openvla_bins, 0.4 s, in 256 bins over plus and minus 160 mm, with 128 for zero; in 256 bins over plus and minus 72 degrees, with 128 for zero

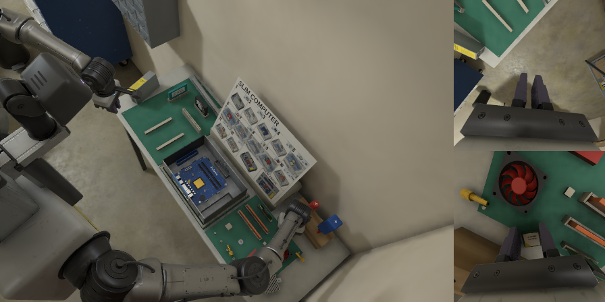R 231 324 1231, -13 63 76, -97 -24 3, 35. L -395 -153 1078, -8 44 89, -28 85 -44, 12. Base. Camera 1254, 8 -44 -90

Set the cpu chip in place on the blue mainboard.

127 131 135 128 128 128 94 128 128 128 128 128 128 32 128 128 128
